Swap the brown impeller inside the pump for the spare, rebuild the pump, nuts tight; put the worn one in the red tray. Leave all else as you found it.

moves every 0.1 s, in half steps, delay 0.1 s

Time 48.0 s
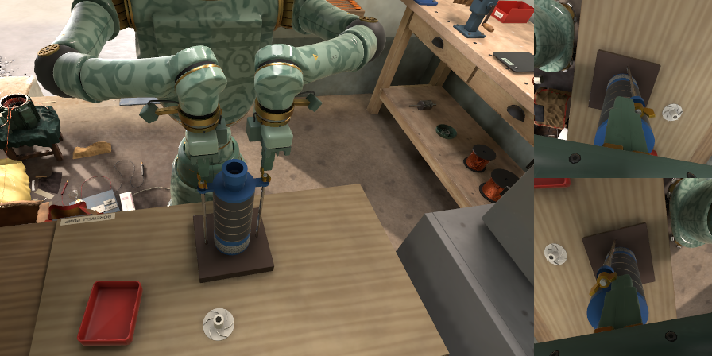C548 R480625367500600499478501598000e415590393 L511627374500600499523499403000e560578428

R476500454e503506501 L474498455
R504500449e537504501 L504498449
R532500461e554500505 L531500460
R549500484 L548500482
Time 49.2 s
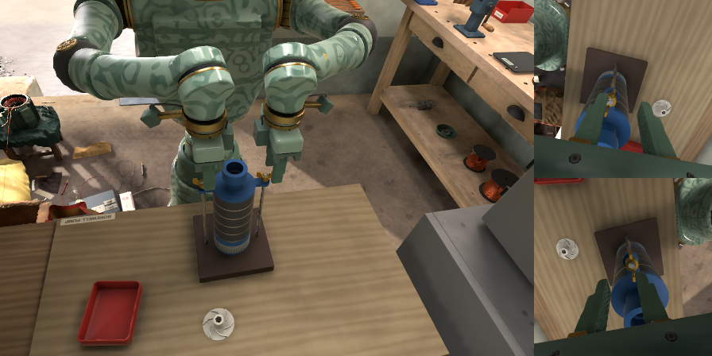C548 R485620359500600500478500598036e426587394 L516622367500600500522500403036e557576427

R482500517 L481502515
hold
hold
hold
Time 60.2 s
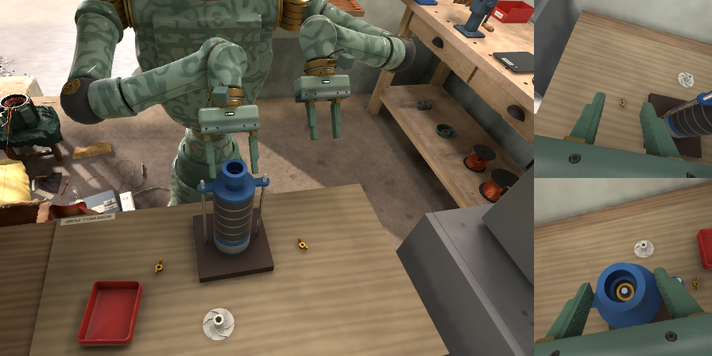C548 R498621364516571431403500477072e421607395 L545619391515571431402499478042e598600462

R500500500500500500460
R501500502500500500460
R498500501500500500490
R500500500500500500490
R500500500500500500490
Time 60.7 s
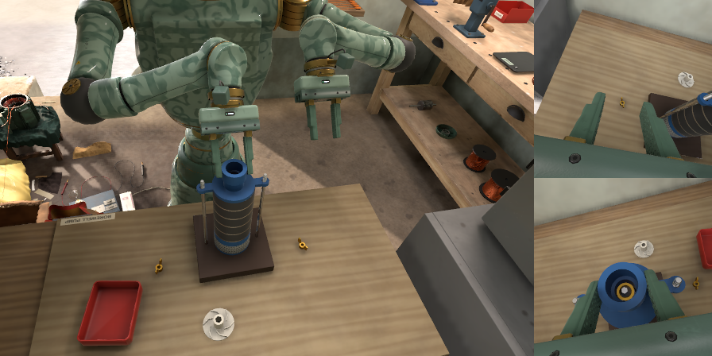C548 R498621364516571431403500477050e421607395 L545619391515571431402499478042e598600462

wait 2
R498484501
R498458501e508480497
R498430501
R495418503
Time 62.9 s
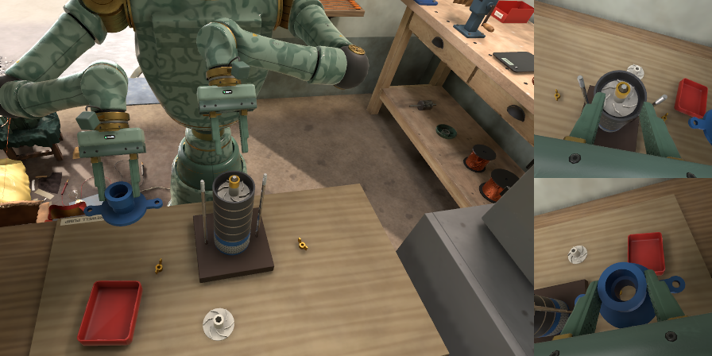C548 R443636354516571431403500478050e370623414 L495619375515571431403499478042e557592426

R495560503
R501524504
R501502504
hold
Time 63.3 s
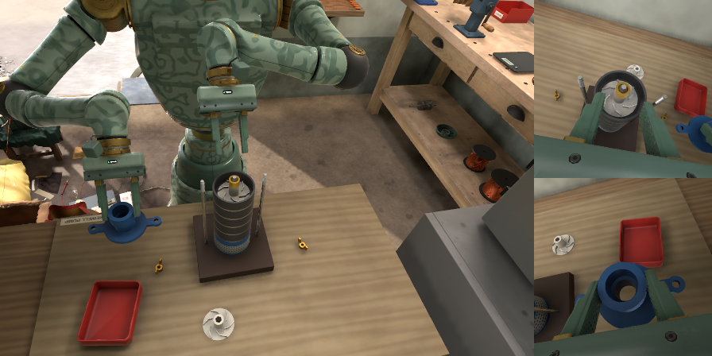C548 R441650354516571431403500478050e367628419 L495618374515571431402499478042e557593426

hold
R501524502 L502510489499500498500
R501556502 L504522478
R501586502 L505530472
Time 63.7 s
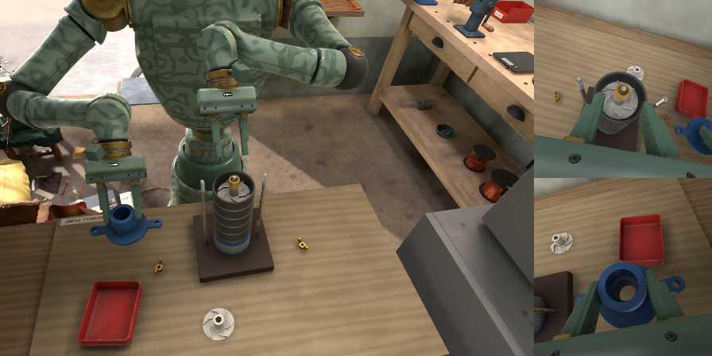C548 R441656354516571431402500478050e367630420 L495621372516571431402500478042e557595426

R501596502 L505528472
R501590504 L506526477
R499572506 L507522478
R501548504 L505518482
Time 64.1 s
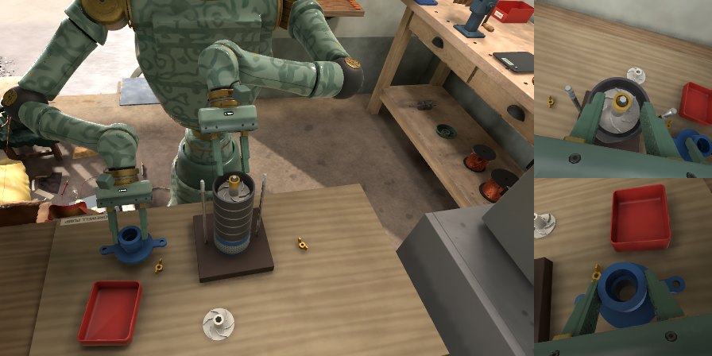C548 R441675354516571431403500478050e368636425 L497627366516571431402500478042e556601426

R501532504 L504514488
R501512504 L502506496
hold
R499496503499500498500
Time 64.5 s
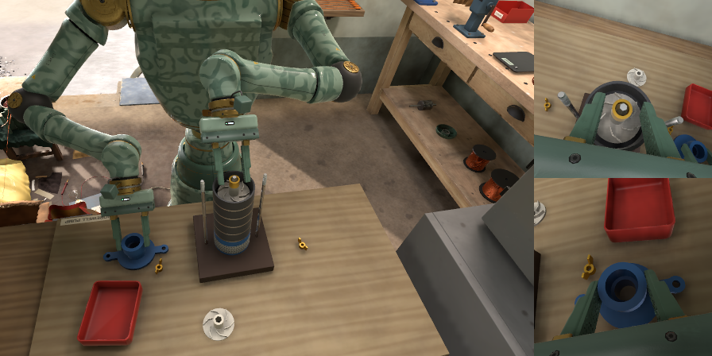C548 R441680354516571431403500478050e369638426 L497629364516570431402500478042e556602426

R501498502499500498522 L499498503500500500460
L498500501500500500460
L500500500500500500467
hold
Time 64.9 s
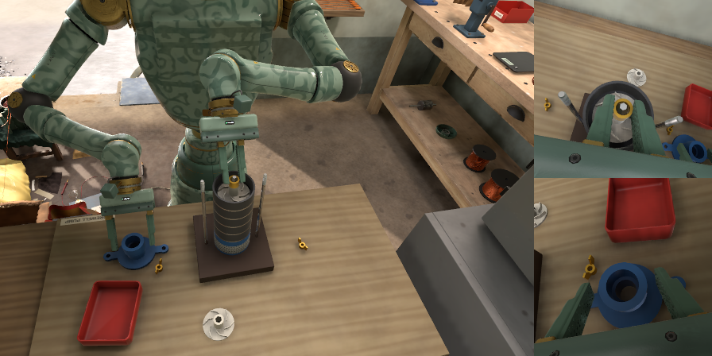C548 R441679355516571431403500478072e369638426 L497629364516570431402500478021e556602426

R498498501 L501496502
R497476507 L501472502
R497450514 L501446502
R501430519 L504436502
R506420520500500500470 L513442501
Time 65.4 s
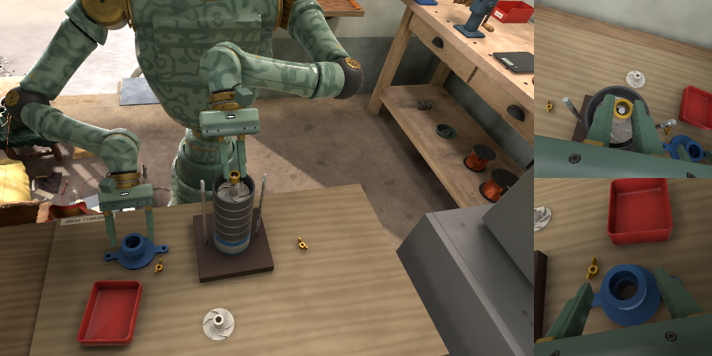C548 R441672356516570431403500478072e367635425 L497622364516571431402500478021e556597426

R519412521 L536464500
R533408524 L560486500
R546410525 L582506500e565526531
R555412523 L598518499
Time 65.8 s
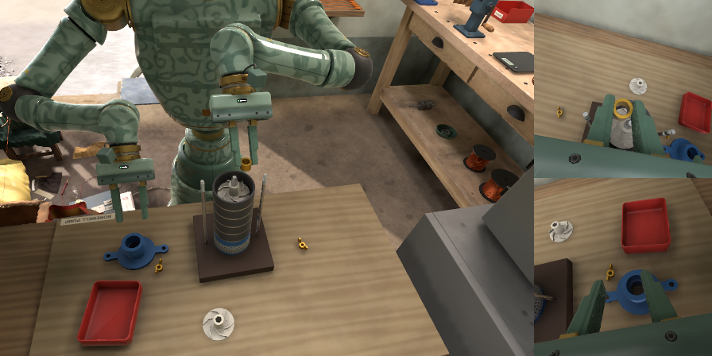C548 R445656360516570431403501478042e369632421 L504616364516571431402500478021e562594428

R563420525 L603530495
R570426525e589494449 L599540493
R577434525e597490451 L590552490
R583440523e601478453 L580562487
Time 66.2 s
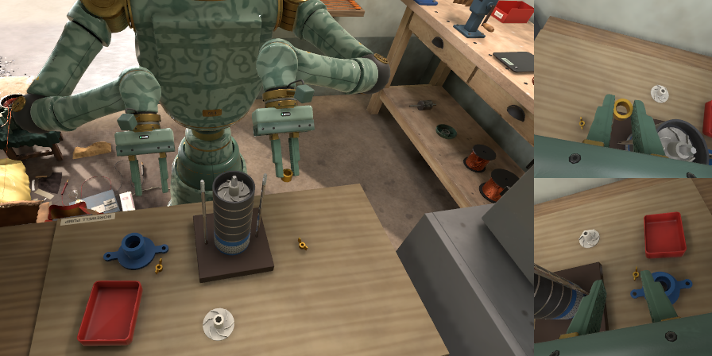C548 R458639365516570431403501478042e384631410 L526622363516571431402500478021e577602437

R585450522e600470459 L566576484
R589456522e591450460 L553588481
R593462524e580422458 L534596479
R595468523e577414464 L520598477
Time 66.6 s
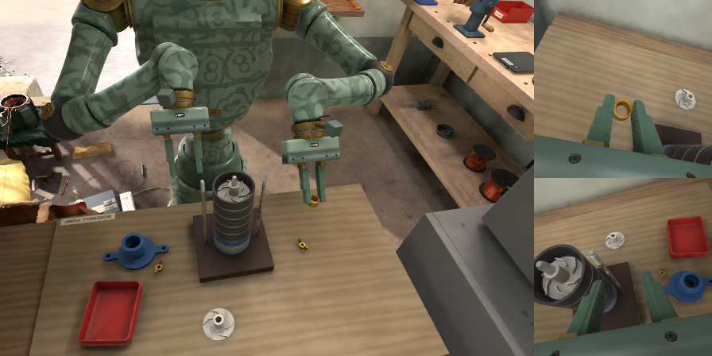C548 R479627371516570431402500478042e409619399 L542641359516571431402500478021e584614448

R584476520e568426476 L505588479
R569484516502498499500e560446488 L497574485
R540490509 L494542492
L496514498
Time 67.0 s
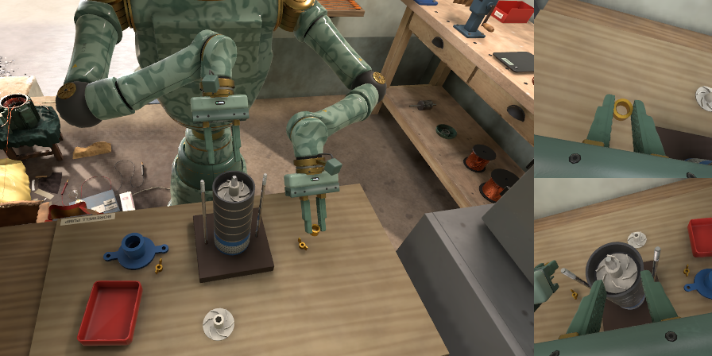C548 R495622374516570431402500478042e421608395 L543659355516570431402500478021e582621448

hold
R498500501
R500502500 L498502501
R502512489 L498526501501500502500
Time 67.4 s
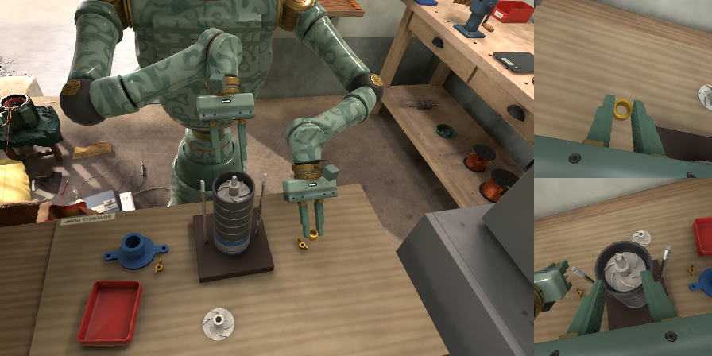C548 R496622374516570431403500477042e421608395 L543659355516570431402500478021e582621448

R504522478 L498558501
R505528472 L499586498
R507530471 L499598498
R506526474 L500592500
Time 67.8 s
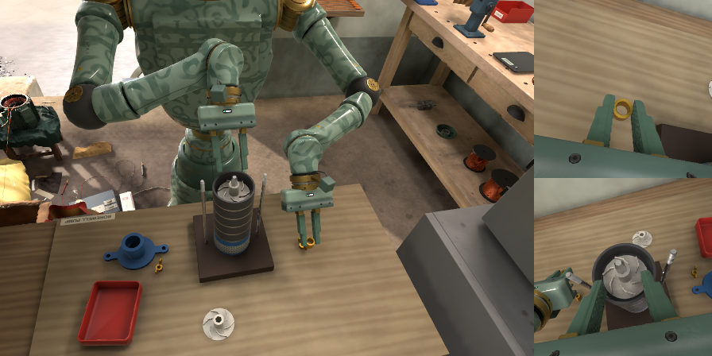C548 R497627369516571431403500477042e421613397 L543674355515571431402500478021e578627450

R504524478 L501574502
R503518483 L499552503
R503514486 L499532503
L498516501
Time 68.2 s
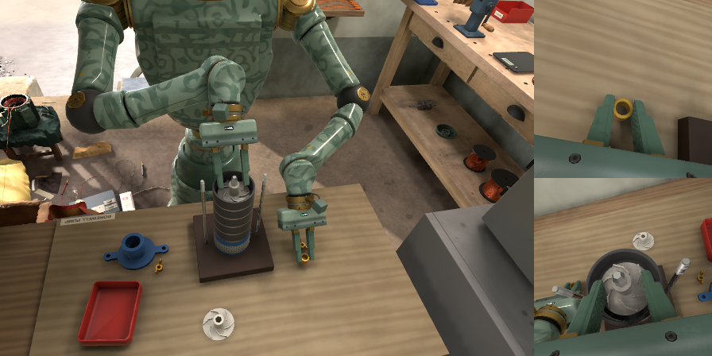C548 R498632365516571431403500477042e420616397 L543688355515571431402500478021e576632450

hold
hold
R498498501500500500460 L501498502500500500521
R498498501500500500460
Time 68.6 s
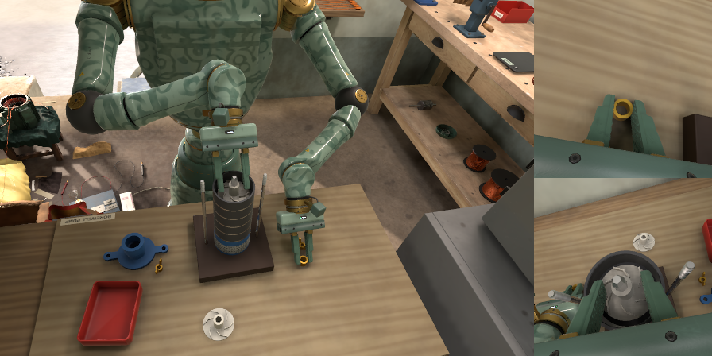C548 R498633364516571431403500477042e420616397 L543689355515571431402500478021e575632450

R501498502500500500476
hold
R498494501 L498494501
R498472501 L498470508
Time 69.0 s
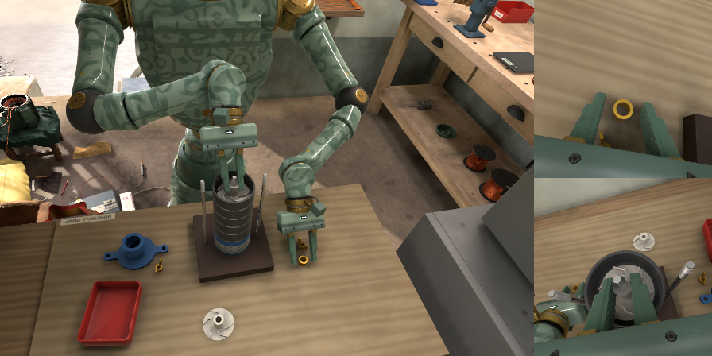C548 R498633364516571431403500477018e420616397 L543689355515571431402500478042e575632450

R498442501 L497442517
R498420501 L495422528
R498410501 L493414536500500500540
R492422498 L494408548500500500540
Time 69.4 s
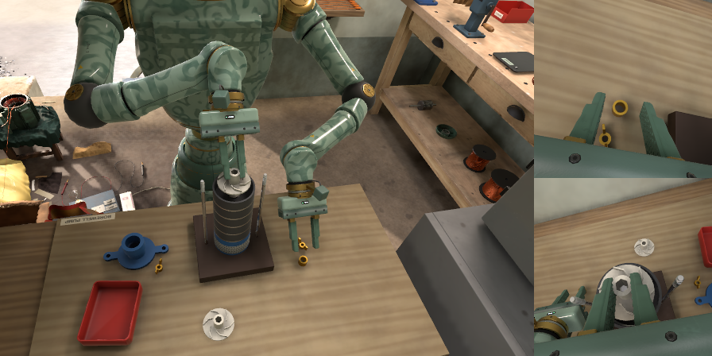C548 R498618364516571431403501477018e422607395 L542674360515571431402500478047e581628453

R482446491e494474494 L492402556500500500540
R459476472 L486402558500500500516
R441500456 L481402554
R425516442 L470402552502500499500
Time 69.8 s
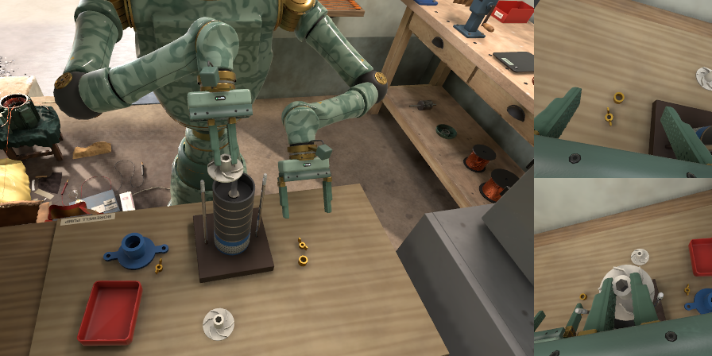C548 R490612358516571431403500477018e416605394 L539653371515570430402499478094e587621455

R420524438 L459404550
R421532437 L443410541
R426540437 L429420531
R434552438 L414436515
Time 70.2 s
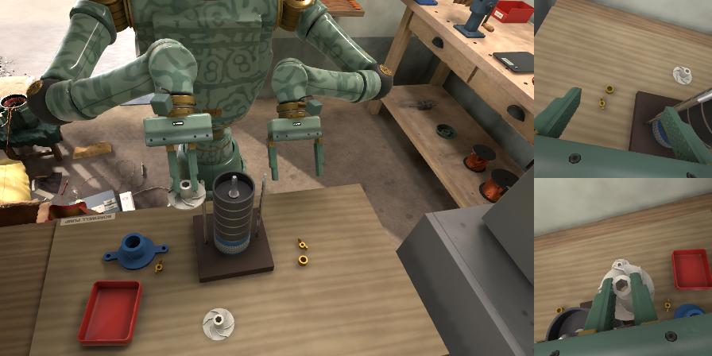C548 R474619345516571432403500477018e401611396 L528634380515571431402499478094e584613447

R440562439 L399450501499500498500
R453576445 L391468489
R467586452 L392484479
R485594460 L403496474
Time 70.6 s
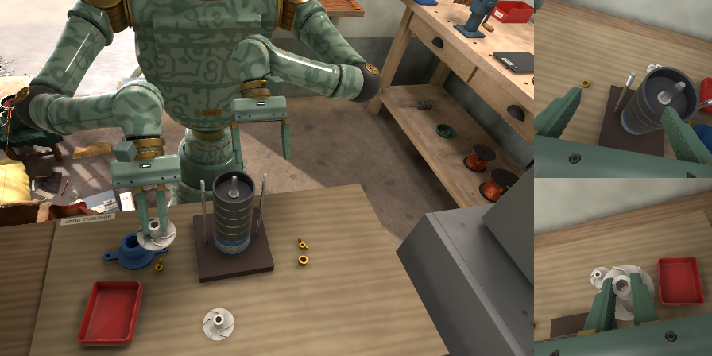C548 R463635332516571432403500477018e393619401 L506627378516570431402500478094e566606431

R498596468 L421504476
R509590477 L452504486
R514574485
R512542497
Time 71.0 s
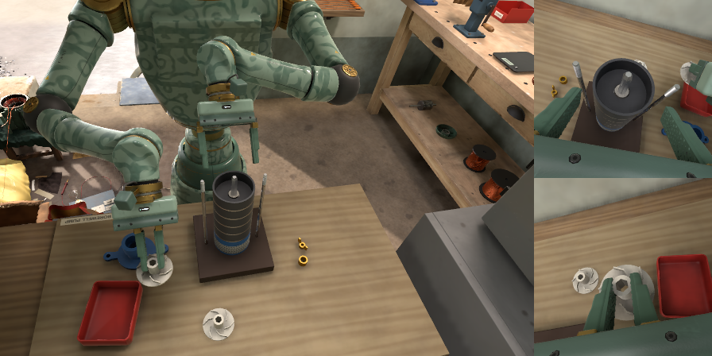C548 R464654326516571431403500477018e395626403 L495627375516570431402500478094e556604426

R507514503 L501498502
hold
R501500502
R501504502 L502502499
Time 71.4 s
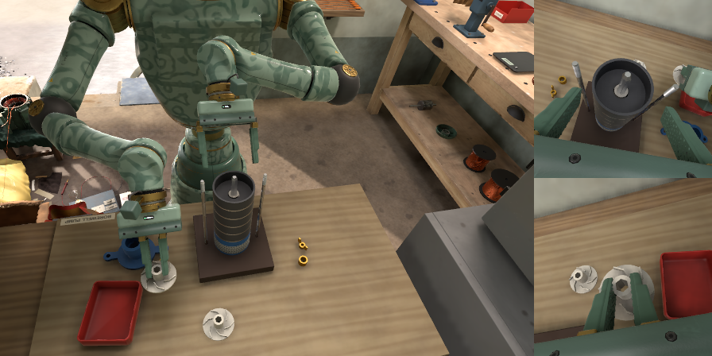C548 R464656327516571431403500477018e395626403 L494627375515570431402500478094e556605426

R501528502500502500500 L504512488
R501558502 L504522478
R500584500 L505528472
R500600500 L507528471
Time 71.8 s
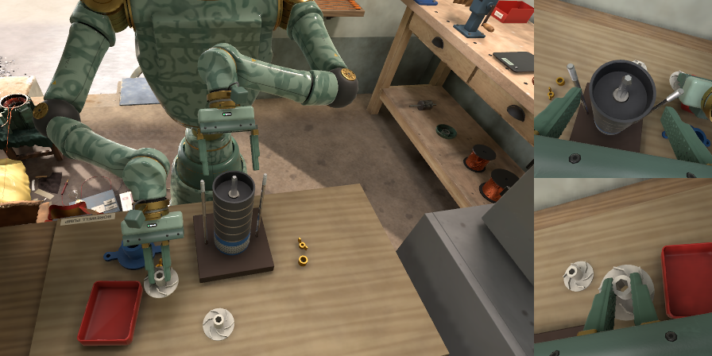C548 R465664327516571431402500478018e396629405 L495631371515571431402500478094e556607427

R501592502 L506528474
R501574502 L506524477
R499552503 L505518482
R499532503 L503514486
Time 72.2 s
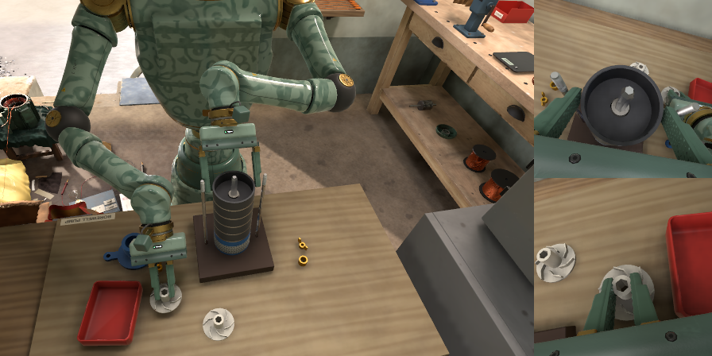C548 R465683326516571431402500478018e399635408 L497637366516570431402500478094e556611428

R499516503
hold
hold
R500502500500500500524 L500500500500500500460
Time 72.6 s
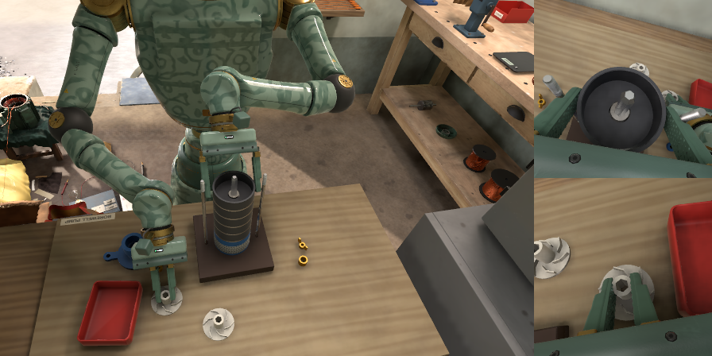C548 R465686327516571431402500478018e399636409 L497638364515570431402500478094e555612428

L500500500500500500460
R500500500 L500500500500500500460
L501500502500500500490
R499494503 L501494502502500499490
R498470508 L500472500502500499490
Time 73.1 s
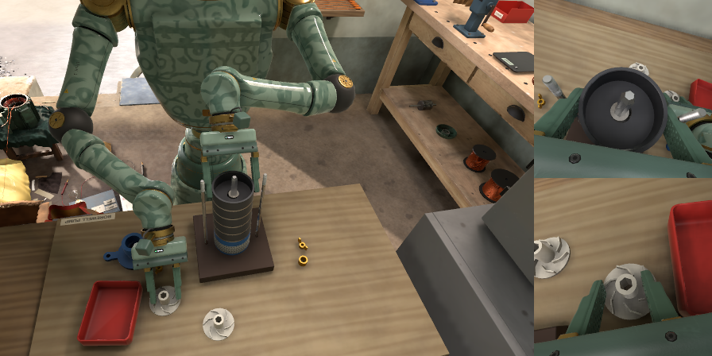C548 R465686327516571431402500478042e399636409 L497638364515570431402500478087e556612428

R496442515 L498444501
R492422527 L498424504
R487414538 L499416506e493458490
R481412554 L503420505
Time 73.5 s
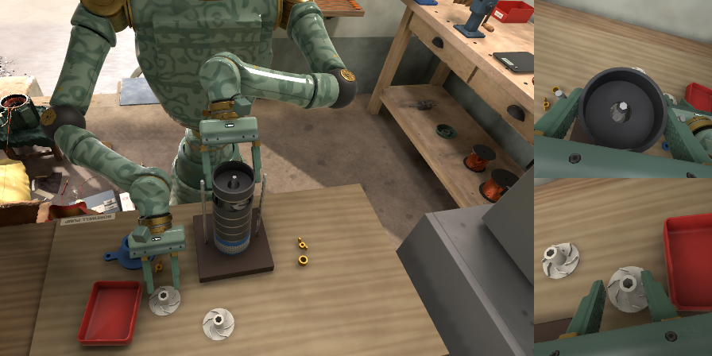C548 R463673331516571431402500478042e393633408 L497626364515571431402500478087e555604426

R477412566 L513432508
R479414572 L532456519
R487412574e472488502 L553476532
R498414576e491490497 L575496543
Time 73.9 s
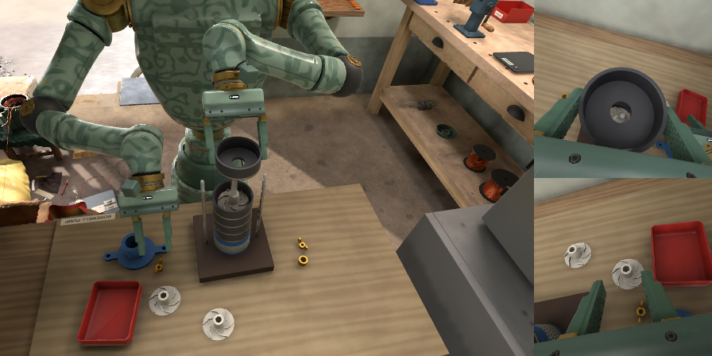C548 R459655345516570431402501478042e384630409 L502614367515571431402500478087e561598427

R509416578 L589510549500500500500
R527420576 L589526549
R545426573 L585542547
R566442566 L576562540e566556566
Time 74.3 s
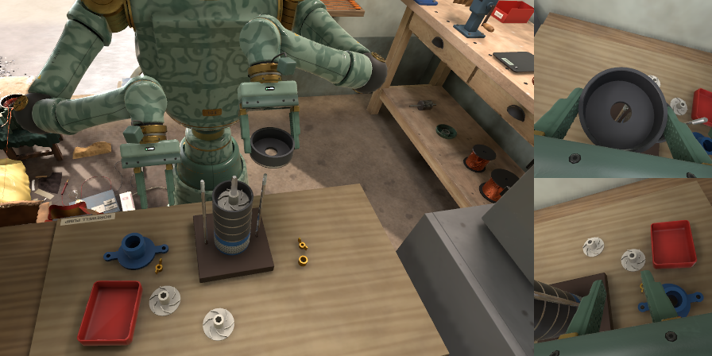C548 R463637361516570431402501478042e389626405 L519617377515570431402500479087e579602439

R587456557 L565578536
R602472544 L551590528
R606486535e605466477 L538594520
R599498525e591464484 L525600515
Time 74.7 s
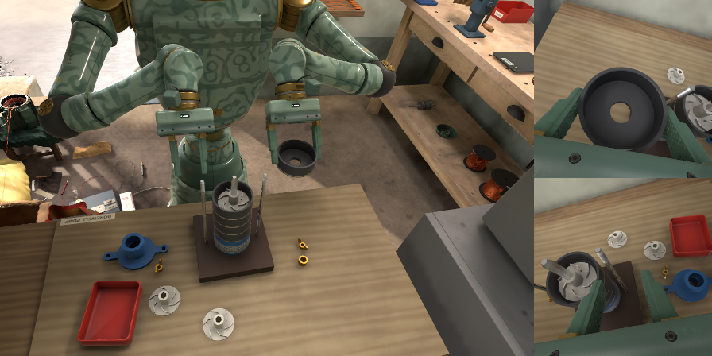C548 R482629372516570431402500478042e411621399 L532634384515571431402500478087e588616453

R583504516 L517602510
R549504508 L509594506
R517500503 L505576504
L501542502
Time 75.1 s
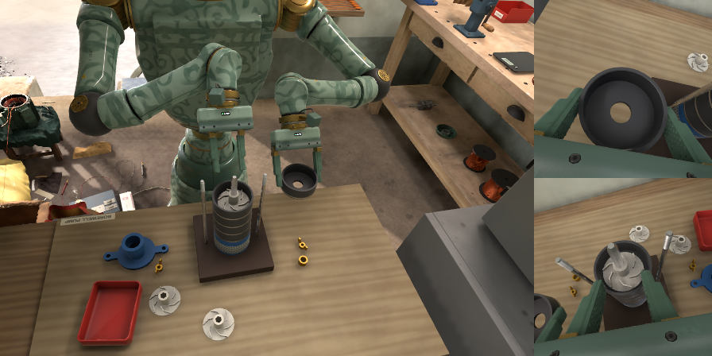C548 R496630374515570431402500479042e421617398 L536653385515571431402500478087e589624460

L498514501
hold
hold
R504512488 L500526500
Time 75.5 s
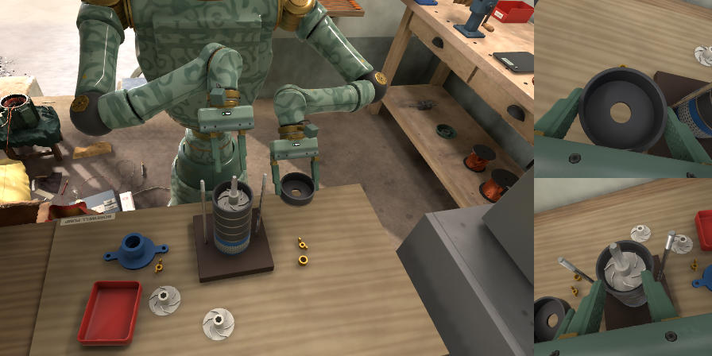C548 R496630374516571431402501478042e421618398 L536659385515570431402500479087e589626462

R506524477 L500558500
R508530473 L502586499500498500500
R507528471 L502598499
R506528474 L500592500
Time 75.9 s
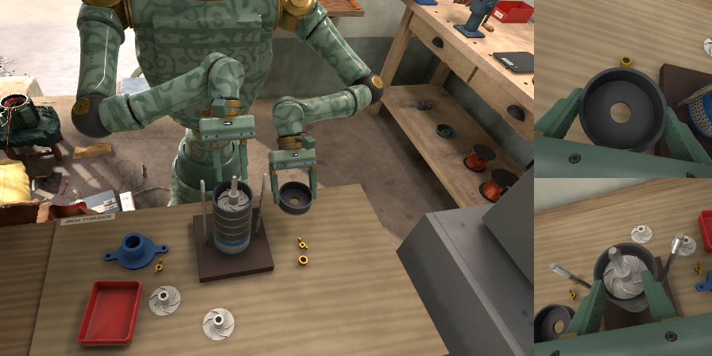C548 R497635369516571431402500478042e421621399 L536673385516571431403500478087e587632465

R506524477 L498574501
R505518482 L498552501
R501514487 L499534503
R500506493 L501514502
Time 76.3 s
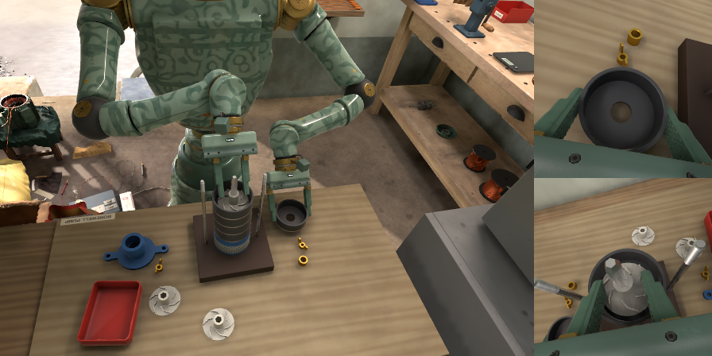C548 R499640365516571431402500478042e420622400 L536687385516571431402500478087e585636466

hold
hold
hold
R499500503500500500460 L500500500500500500515
R499500503500500500460
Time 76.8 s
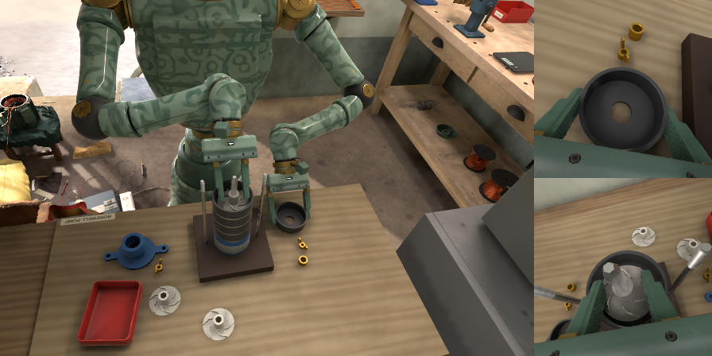C548 R499640364516571431402500478042e420622400 L536689385516570431402500478087e585636466

R500500500500500500466
R500498500
R500482500
R500454500
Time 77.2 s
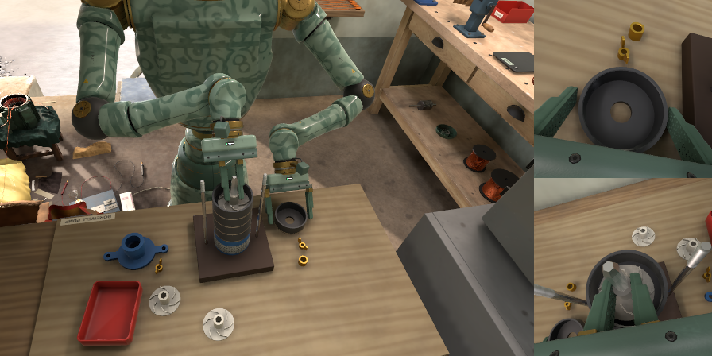C548 R498640364516571431402500478018e420621399 L536689385516570431402500478102e585636466

R501426502
R501408502
R501406502 L497484507
R498408501 L496458512
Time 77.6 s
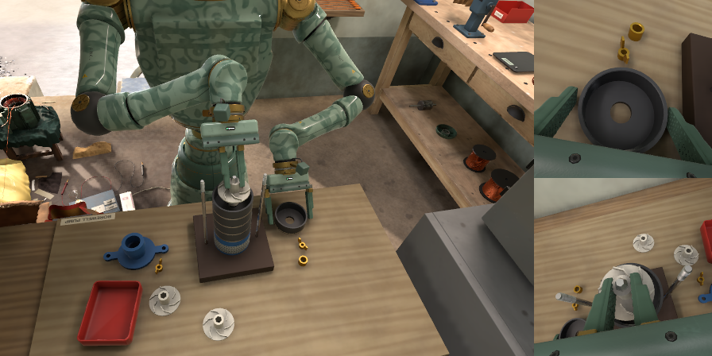C548 R498628364515571431402500478018e423615398 L536689385516570431402500478102e585636466

R489418505 L497430517
R472444512 L498414518
R448478516 L500404514502500499492
R419502519e417478491 L500392507
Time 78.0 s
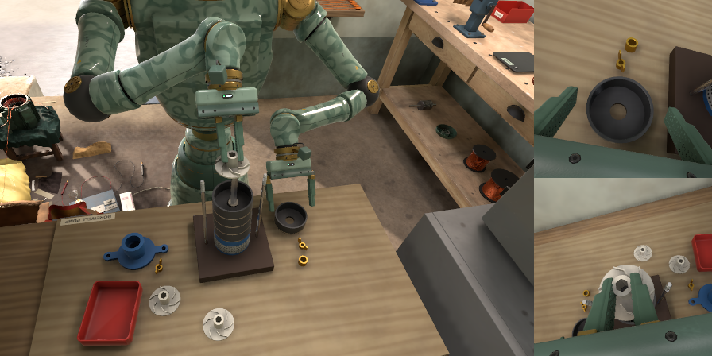C548 R496612365516570431402501478018e423605395 L536676388515570431402500478102e588633467

R402520523 L494386499
R398534528 L484388494500500500500
R403552527 L466394489e482460437
R412566523 L446406481
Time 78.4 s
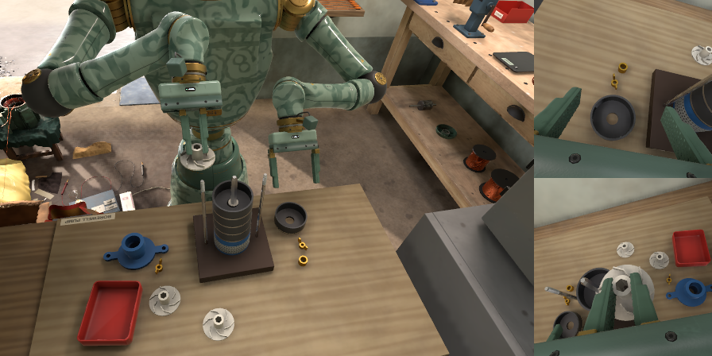C548 R477615370517570431403501478018e403604395 L534652388515571431402500478094e589625461

R421580519 L427422474
R433590519501500502500 L411444468
R448598516 L400464466
R459602511e447578560 L396482464
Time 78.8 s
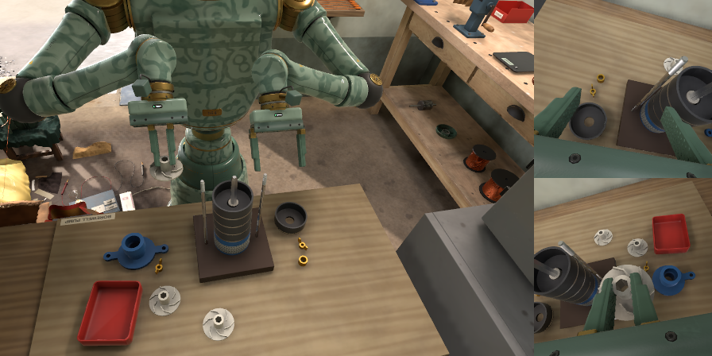C548 R459633375516571431402501478018e381620405 L517635382516571431403500478094e572617438

R470600509e458568560 L400496466
R480588506 L410506471
R489564505 L436506481
R495528503 L473504492498502501500
